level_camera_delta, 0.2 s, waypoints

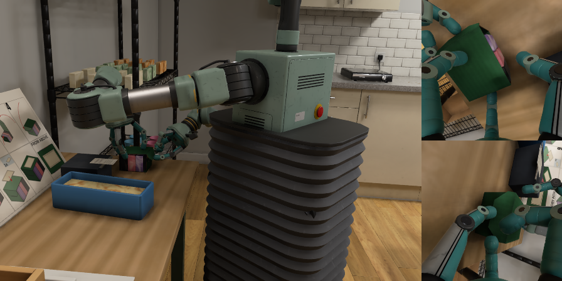R -165 433 1223, -63 52 -58, -74 -62 25, 10, tips 0 0 147, 16 10 108, -17 9 108. L -254 410 1203, 28 96 -3, -9 0 -100, 77, tips 0 46 146, 40 -23 147, -41 -23 146. Base. Camera 1258, 1 29 96, 100 -4 0

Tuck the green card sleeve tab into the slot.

R496497501500500500501t500500499i500500500m500500500 L500500500500500500499t500500500i500500499m502500500 B500500500
